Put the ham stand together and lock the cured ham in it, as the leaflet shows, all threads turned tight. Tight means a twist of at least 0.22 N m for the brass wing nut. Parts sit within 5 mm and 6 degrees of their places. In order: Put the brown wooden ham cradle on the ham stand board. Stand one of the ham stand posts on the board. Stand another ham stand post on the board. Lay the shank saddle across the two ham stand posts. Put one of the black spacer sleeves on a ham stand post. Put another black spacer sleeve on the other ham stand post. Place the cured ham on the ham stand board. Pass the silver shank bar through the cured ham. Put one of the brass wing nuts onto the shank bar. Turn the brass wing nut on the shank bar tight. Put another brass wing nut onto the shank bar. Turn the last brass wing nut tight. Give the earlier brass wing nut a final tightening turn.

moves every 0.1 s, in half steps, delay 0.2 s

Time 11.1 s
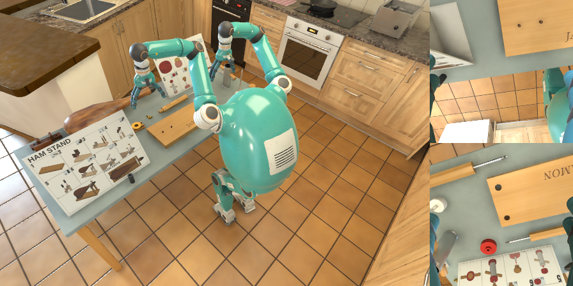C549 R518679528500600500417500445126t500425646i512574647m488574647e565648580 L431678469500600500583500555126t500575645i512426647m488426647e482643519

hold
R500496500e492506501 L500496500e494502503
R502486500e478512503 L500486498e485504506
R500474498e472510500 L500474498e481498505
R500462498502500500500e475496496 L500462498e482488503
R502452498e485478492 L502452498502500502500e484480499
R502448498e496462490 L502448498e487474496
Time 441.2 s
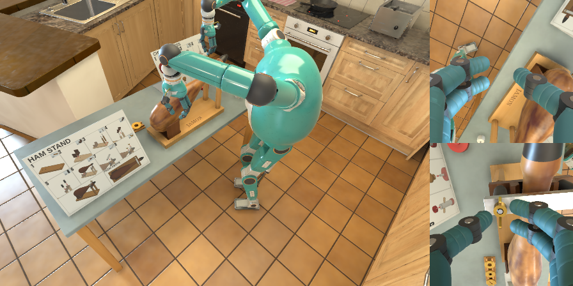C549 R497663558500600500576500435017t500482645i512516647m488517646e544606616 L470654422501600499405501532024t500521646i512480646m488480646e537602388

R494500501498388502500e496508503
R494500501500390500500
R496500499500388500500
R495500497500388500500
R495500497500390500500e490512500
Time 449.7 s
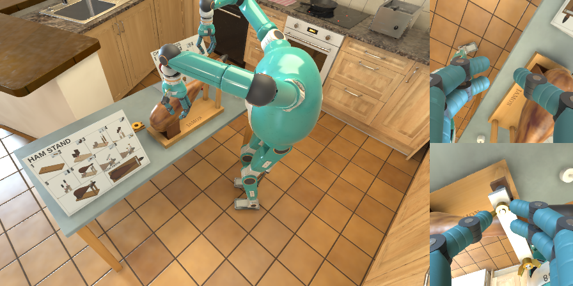C549 R495663558500600500585500552017t500482645i512516647m488516646e541612617 L470654422501600499405501532024t500521646i512480646m488480646e537602388

R499500494500390500500
R499502494500392502500
R499514496500402500500
R500522498500420500500e494512503
R500522498500454500500
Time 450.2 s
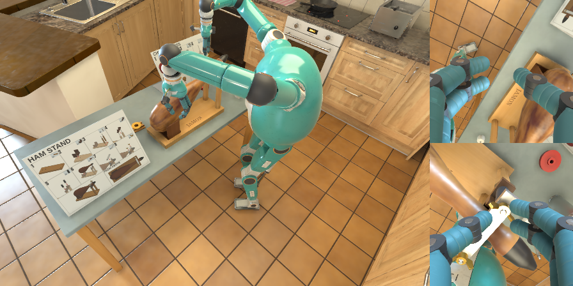C549 R494663557500600500499500600017t500482645i512516647m488516646e538616617 L470654422501600499405501532024t500521646i512480646m488480646e537601389

R500516498500490500500
R500506502500530500500
R501504504500564500500
R501500504500590500500
R501500504500604500500
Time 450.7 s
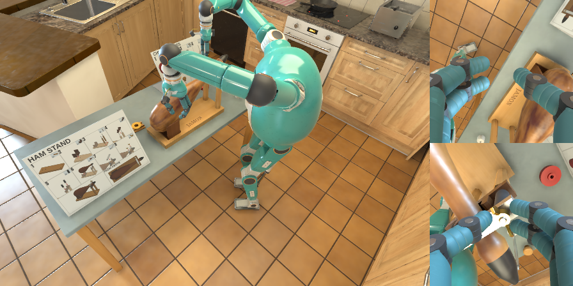C549 R494668557500600500494500600017t500482645i512516647m488517646e538617618 L470654422501600499405501532024t500521646i512480646m488480646e537602388

R503500506500610500500e512484500
R505500505500612500500
R505500503500612500500
R504502501500610498500
R504500501500610498500e510486500
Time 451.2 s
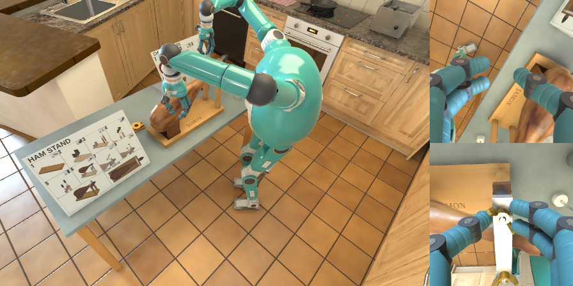C549 R495668558499600500582500557018t500482646i512516647m488518647e540614618 L470654422501600499405501532024t500521646i512480646m488480646e537602388

R506500499500612500500
R506500497500612500500m500498500
R506500497500610500500
R504500497500610500500e505484493
R503500495500612500500
